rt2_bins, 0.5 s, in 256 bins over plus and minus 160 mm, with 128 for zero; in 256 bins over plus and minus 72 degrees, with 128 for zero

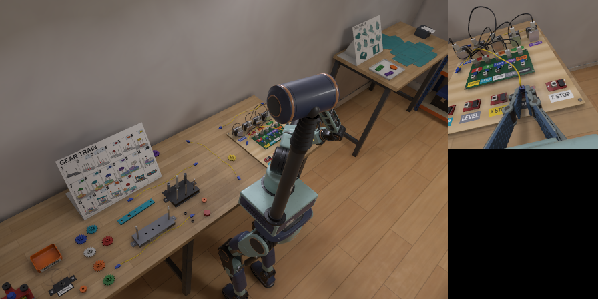R 266 -478 50, 71 3 -70, 4 -100 1, 11. Base. Camera -479 892 1384, 49 -51 -71, -65 -76 9

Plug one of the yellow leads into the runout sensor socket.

0 129 128 122 128 128 127 255 128 128 128
